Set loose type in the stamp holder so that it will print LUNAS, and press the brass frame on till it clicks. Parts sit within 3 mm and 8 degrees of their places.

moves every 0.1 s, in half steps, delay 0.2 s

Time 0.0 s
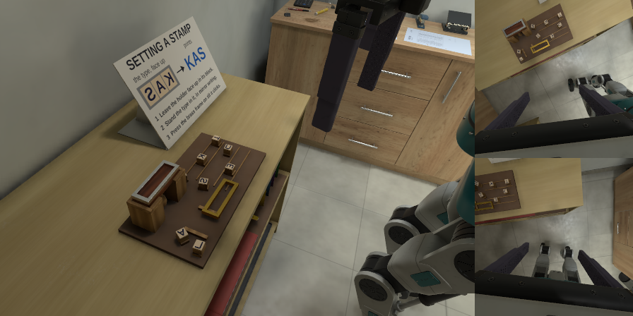C543 R577561419500600500564500577128e630505471 L536554339500600500564500577128e576499276

hold
B505500500
B517500500
B532500500
B545500500
B553500500
B554500500
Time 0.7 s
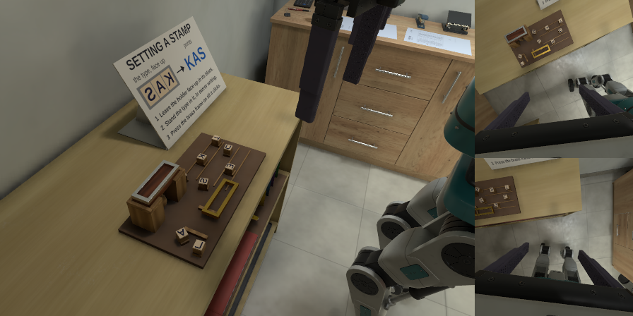C543 R568561426500600500564500577128e620505479 L527554347500600500564500577128e566499284

B548500500
B537500500
B521500500
hold
hold
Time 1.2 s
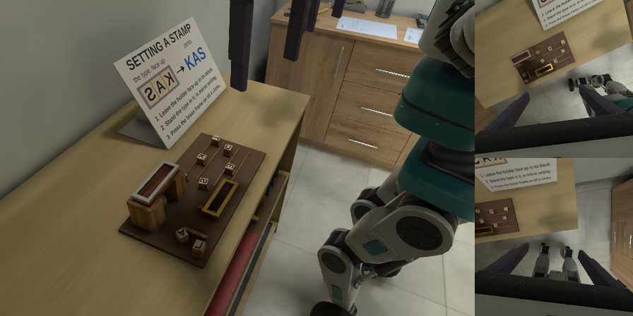C543 R549561442500600500564500577128e603505494 L509554362500600500564500577128e549499299

hold
hold
hold
hold
hold
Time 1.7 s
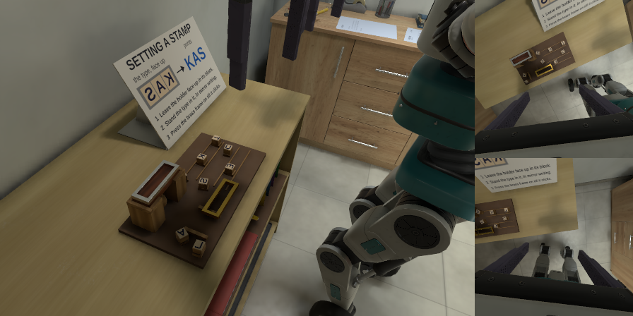C543 R550561441500600500564500577128e603505493 L510554361500600500564500577128e549499298

L496502500500488500460
L488508502500474500460
L481526503500454500460
L472548504500434500500
L465572507500418500460
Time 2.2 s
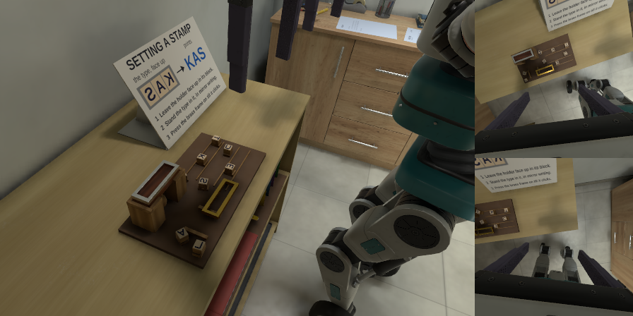C543 R550561441500600500564500577128e603505493 L507557362500600500548500588127e549497299

L459588509500404500460
L456602508499394502460e472484532
L454608507501390503460e463490537
L453610509501388503460e454498539
L455608510502390501480e445508545
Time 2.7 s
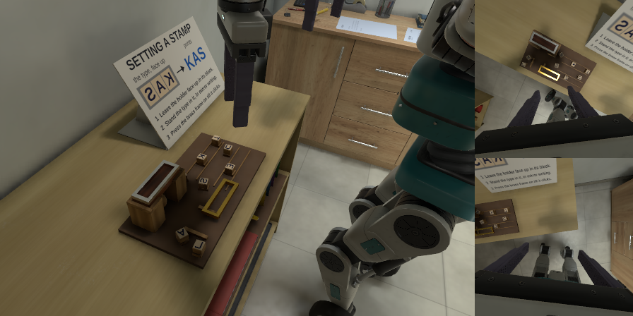C543 R550561441500600500564500577128e603505493 L496581363500600499459501591050e541494307

L458602509502398501500
L460594508501408503500
L467580508501424503500
L475568507501442503500
L485556505501464503500
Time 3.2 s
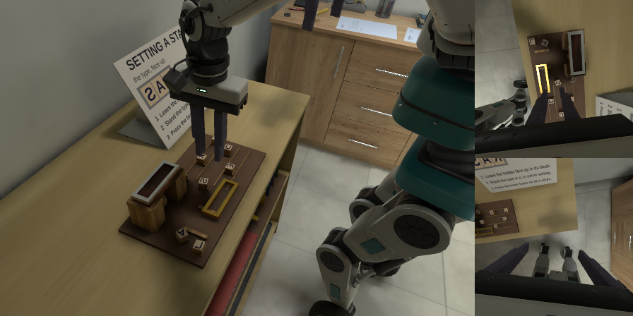C543 R550561441500600500564500577128e603505493 L486608365501600499403501525030e527498320

L493544501501482503500
L497530501502494501500
L497518501
L499510502e496498509
L500504500e499494508
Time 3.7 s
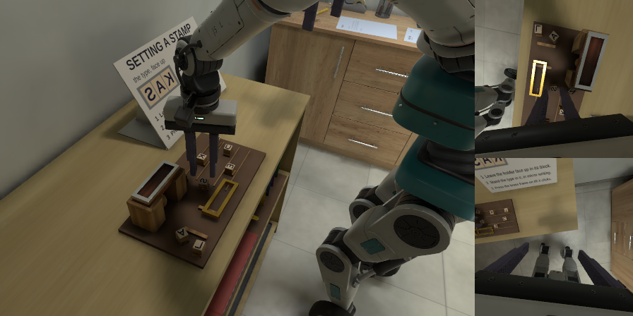C543 R550561441500600500564500577128e603505493 L484619366500600500400500507030e522503323

Le499498502
hold
hold
hold
L501504498500504500500
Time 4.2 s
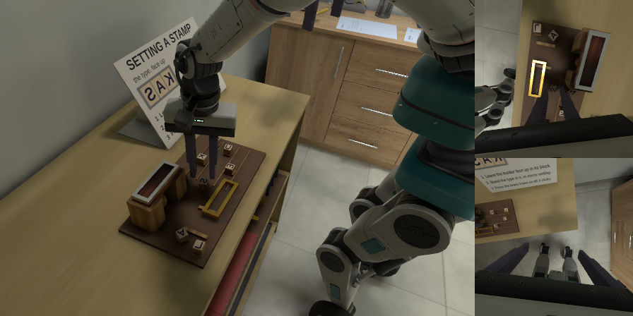C543 R550561441500600500564500577128e603505493 L484619366500600500400500507030e522502324

L501508498500506500500
L501514498500506500500
L499520497
L499524497
L500524500
L499518502
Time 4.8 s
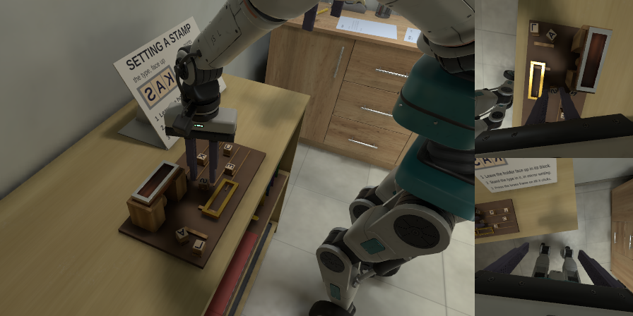C543 R550561441500600500564500577128e603505493 L484623365500600500401500511030e520505325

L500512500500500500483
hold
hold
hold
hold
